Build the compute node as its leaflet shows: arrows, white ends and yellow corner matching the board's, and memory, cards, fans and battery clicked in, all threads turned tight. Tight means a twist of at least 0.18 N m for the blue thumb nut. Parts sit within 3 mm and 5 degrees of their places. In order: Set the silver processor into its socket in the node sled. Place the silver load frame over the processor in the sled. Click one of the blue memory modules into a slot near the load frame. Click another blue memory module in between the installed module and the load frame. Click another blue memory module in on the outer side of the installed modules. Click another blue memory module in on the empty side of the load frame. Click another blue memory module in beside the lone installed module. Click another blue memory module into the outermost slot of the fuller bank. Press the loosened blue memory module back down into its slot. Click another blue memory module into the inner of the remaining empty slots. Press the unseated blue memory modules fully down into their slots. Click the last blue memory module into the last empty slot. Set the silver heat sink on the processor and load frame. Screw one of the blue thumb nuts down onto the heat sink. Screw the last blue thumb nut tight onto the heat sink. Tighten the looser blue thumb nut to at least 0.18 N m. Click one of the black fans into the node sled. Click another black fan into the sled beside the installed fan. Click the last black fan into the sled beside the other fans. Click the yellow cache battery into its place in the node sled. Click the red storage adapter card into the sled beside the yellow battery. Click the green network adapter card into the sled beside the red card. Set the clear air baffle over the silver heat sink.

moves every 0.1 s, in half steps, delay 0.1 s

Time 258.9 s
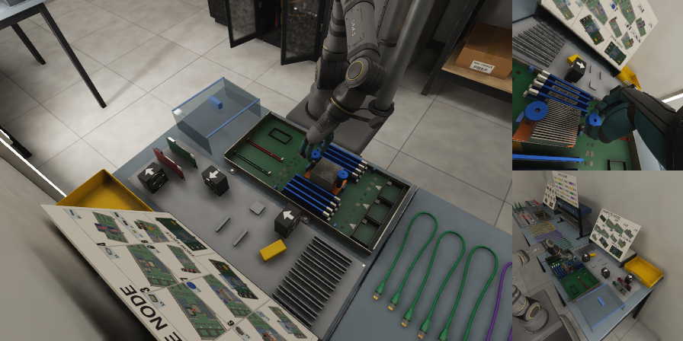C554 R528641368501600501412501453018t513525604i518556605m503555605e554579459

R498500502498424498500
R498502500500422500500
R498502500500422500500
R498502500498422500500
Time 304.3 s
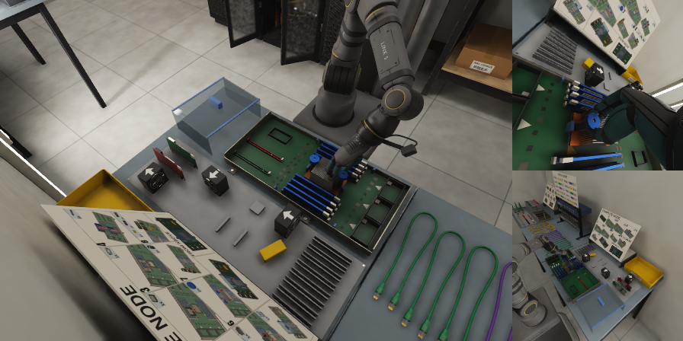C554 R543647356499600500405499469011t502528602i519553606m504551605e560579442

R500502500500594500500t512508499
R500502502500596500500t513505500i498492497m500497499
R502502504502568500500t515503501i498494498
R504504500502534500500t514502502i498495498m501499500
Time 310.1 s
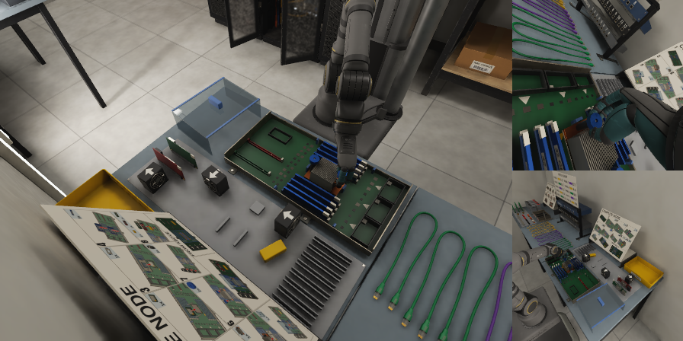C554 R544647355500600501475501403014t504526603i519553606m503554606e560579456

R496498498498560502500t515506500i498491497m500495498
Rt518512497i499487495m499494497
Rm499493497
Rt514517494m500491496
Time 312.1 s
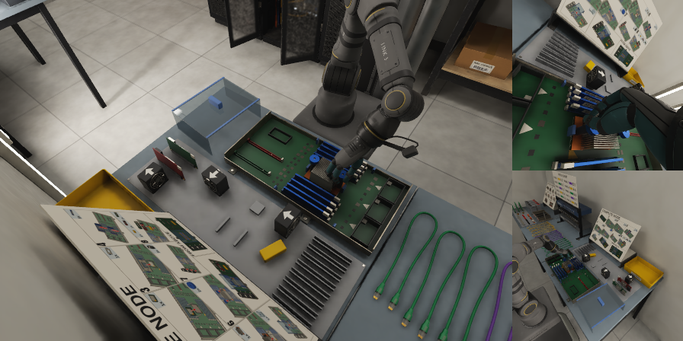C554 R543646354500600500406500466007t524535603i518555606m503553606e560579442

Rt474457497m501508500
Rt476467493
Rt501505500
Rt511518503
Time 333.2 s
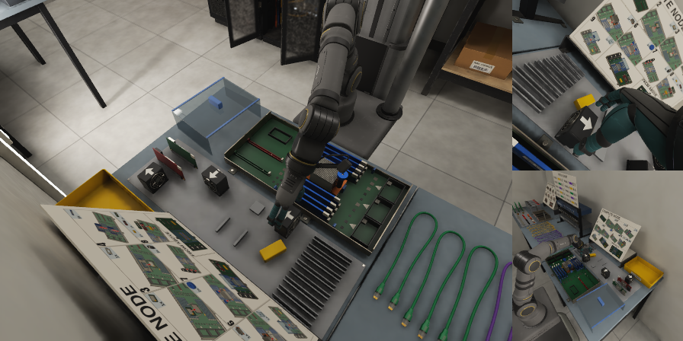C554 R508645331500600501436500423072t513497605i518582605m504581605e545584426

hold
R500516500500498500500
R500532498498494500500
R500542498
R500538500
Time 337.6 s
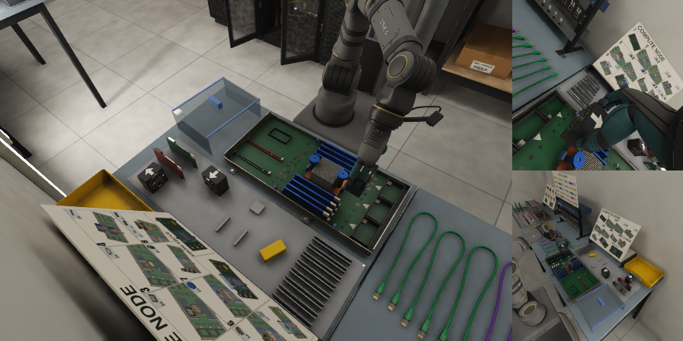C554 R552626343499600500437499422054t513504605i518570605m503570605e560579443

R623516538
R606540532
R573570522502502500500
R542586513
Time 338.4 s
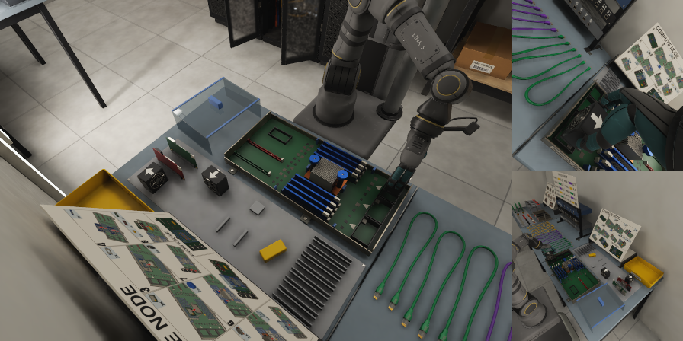C554 R577644351499600501436500423054t513504605i518570605m503570605e563579443

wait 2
R496498500
hold
R496498500
R494498501
hold
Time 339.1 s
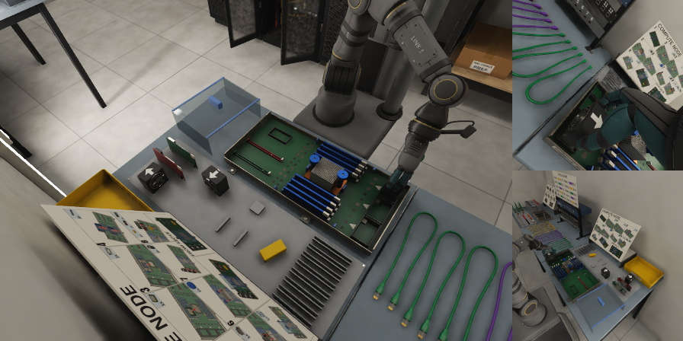C554 R577646351500600500436500423054t513504605i518570605m503570605e563579443

R496498500
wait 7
R498504498502500498500
R498512498504500496500
R496516496
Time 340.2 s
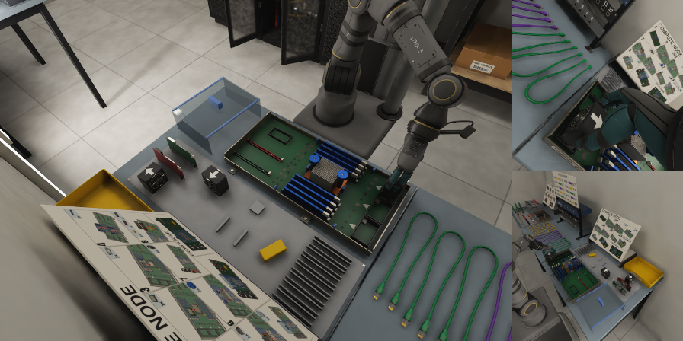C554 R577646350500600501436501423054t513504605i518570605m503570605e563579443

R498514498
R498508500
hold
hold
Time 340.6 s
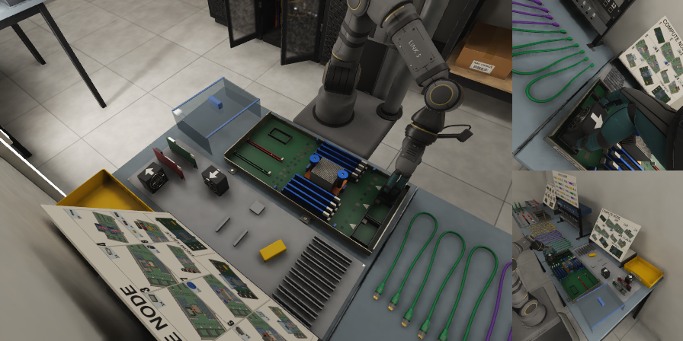C554 R577648350501600502436502423054t513504605i518570605m503570605e562579441

hold
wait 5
R498508500
R498518500
R498524500
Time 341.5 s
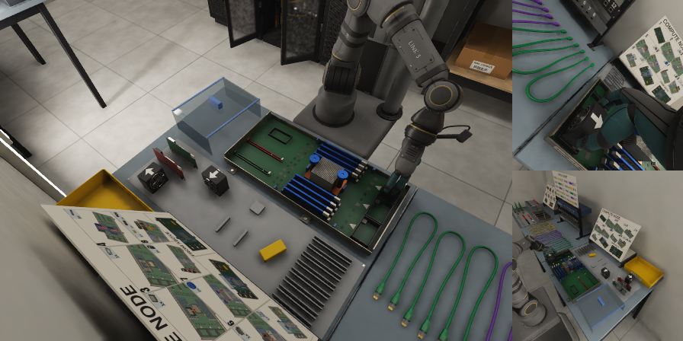C554 R577649350501600502436502423054t513504605i518570605m503570605e562579441

R498524502
R498524502
R498528502
hold
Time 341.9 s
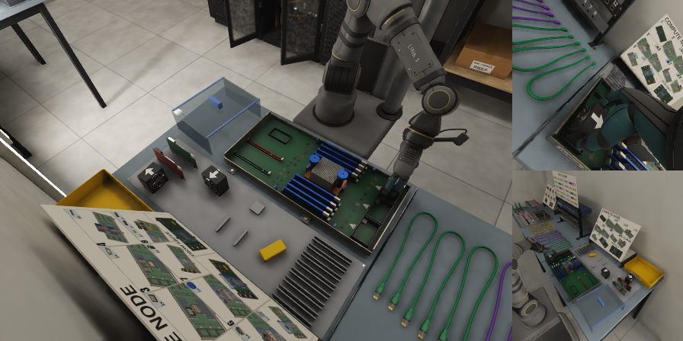C554 R577652350501600501436501423054t513503605i518570605m503570605e562579440

hold
R498516500
R498506502
R498498502
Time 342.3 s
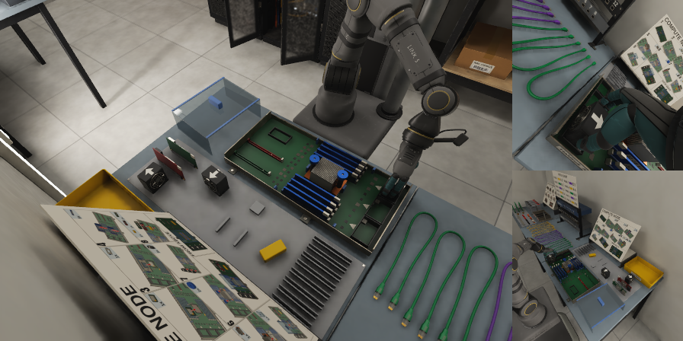C554 R577652350501600501436501423054t512503605i518569605m503570604e562579440

R498492502
R498492500
R498492500
hold
hold
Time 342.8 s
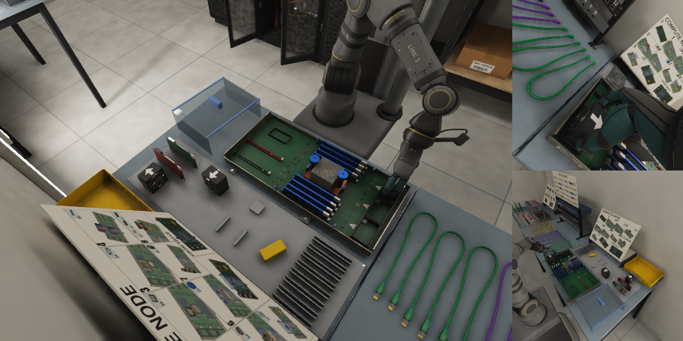C554 R577651350501600502436502423054t513503605i518570605m503570605e562579440

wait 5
Rt501520499i499488499m500493499
Rt500502500i500499500m500499500
Rt500499500i500501500m500501500
Rt500499500i500501500m500501500
Rt500498500i500502500m500502500
Rt500498500i500502500m500502500
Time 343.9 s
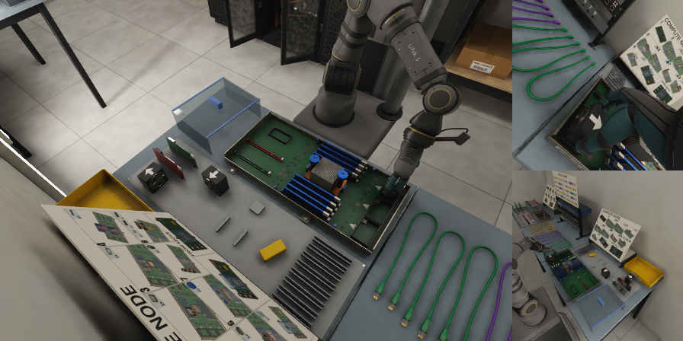C554 R577651350501600502436502423058t513501605i518572605m503572605e562579440

Rt500495500i500509500m500509500
Rt500496500m500508500
Rt500499500
Rt500502500
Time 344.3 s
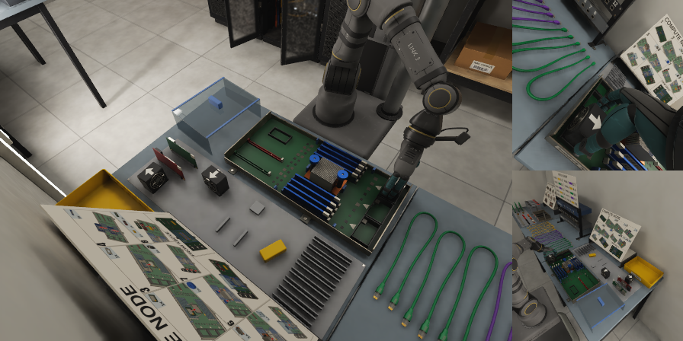C554 R577650350501600502436502423070t512496605i518579605m503579605e562579440

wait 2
R498494500
R498482500
R498470500
R498464500
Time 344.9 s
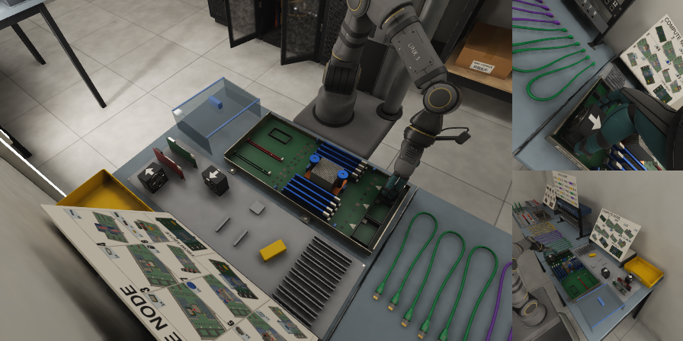C554 R577650350502600502436503423070t513498605i518581605m503581605e562579441

R498470500498500500500
R498482500
hold
hold
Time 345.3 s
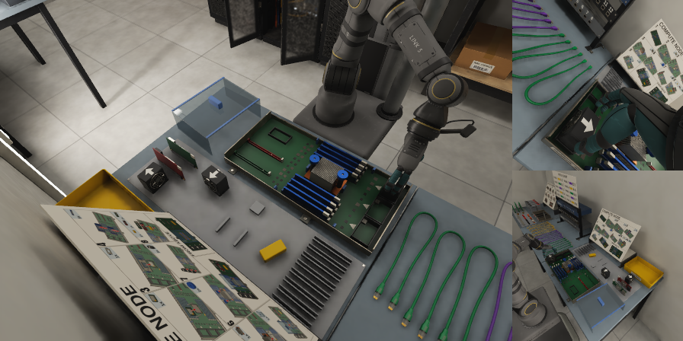C554 R577644350501600501436502423070t513498605i518581605m503581605e563579443

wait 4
R500500498
hold
hold
hold
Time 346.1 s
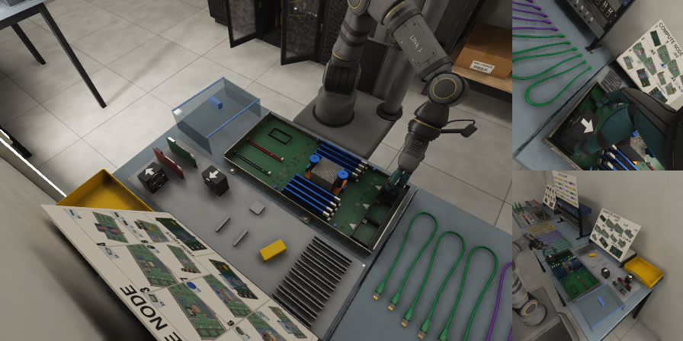C554 R577644350501600501436502423070t513498605i518581605m503581605e563579442

R492478501t500501500i500498500m500498500
R480460502t500506500i500495500m500495500
R442460507t500504500i500495500m500495500
R402474509500502500500t500503500i500495500m500495500
R371490513t500503500i500495500m500495500
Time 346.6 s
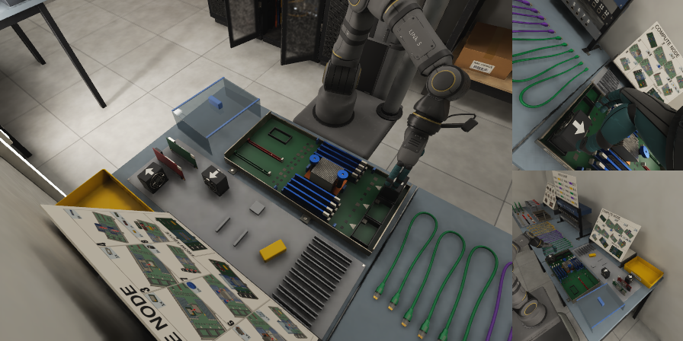C554 R575640350501600501436502423063t513501605i518578605m503577605e563579445

R358496512
R354500513500502502500t500503500
R353500513t500501500i500498500
R353500515498502502500t500512500i500491500m500495500
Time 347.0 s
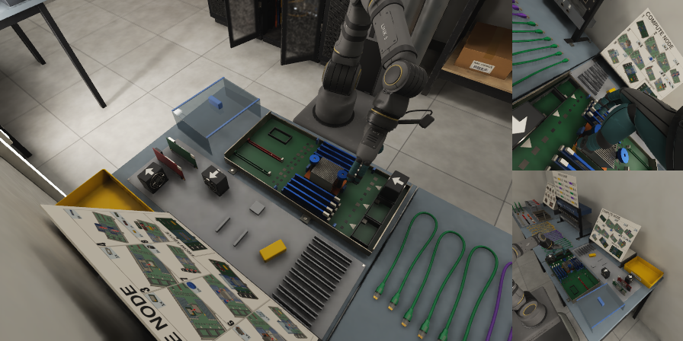C554 R550638353501600501435502424055t513505605i518572605m503572605e564579451

R355500515498502500500t500500499i500499500m500499500
R355502515498504500500t500511499i500493500m500496500
R354502513t500496500i500505500m500502500
R355502515i500504500
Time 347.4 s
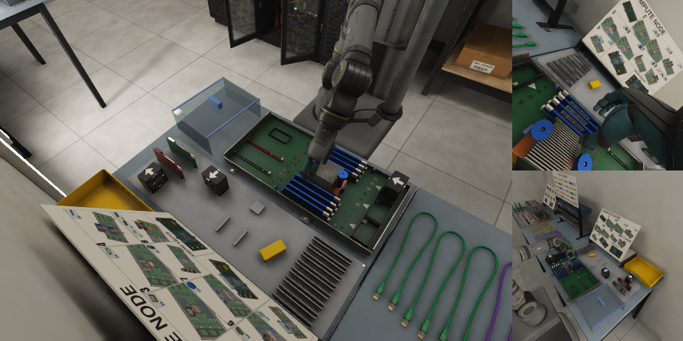C554 R524638355501600501434501425045t513510604i518567605m503569605e562579450

R355500515500502502500m500503500
R355500515
R354500513498502502500
R354502513498502502500
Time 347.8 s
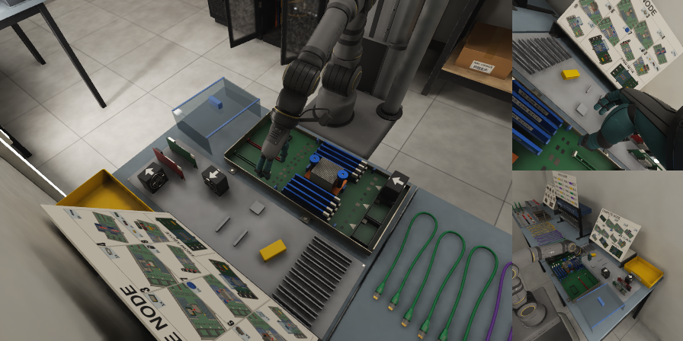C554 R499639358501600501433501426051t513507605i518571605m503571605e556579444

R355502515
R363508514500502502500
R377516512
R416530508498502500500
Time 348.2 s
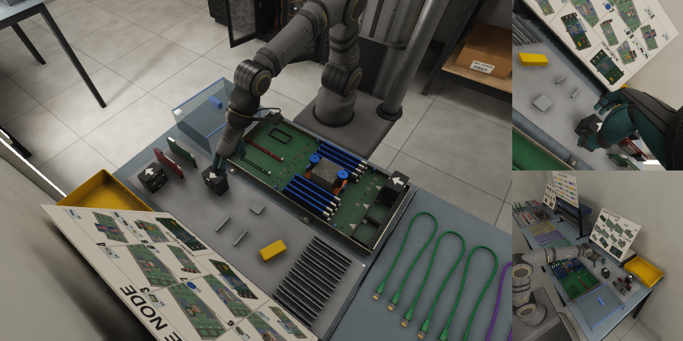C554 R473639360500600500432501426052t513507605i518571605m503572605e545582435

R456538505498502500500
R486530502
hold
hold
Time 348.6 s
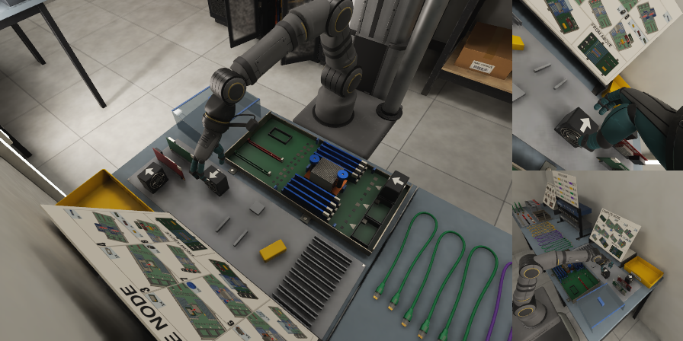C554 R462645362501600500432500427052t513507605i518571605m503572605e538585431

hold
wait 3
R502500500
hold
hold
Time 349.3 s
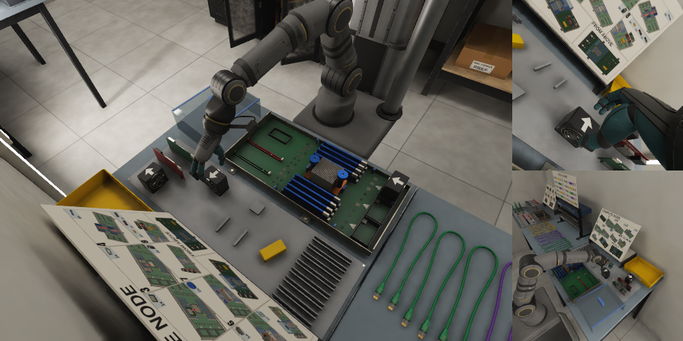C554 R462645362500600500432500427052t513507605i518571605m503572605e538585431

hold
R498516498500498500500
R498532498
R498542498
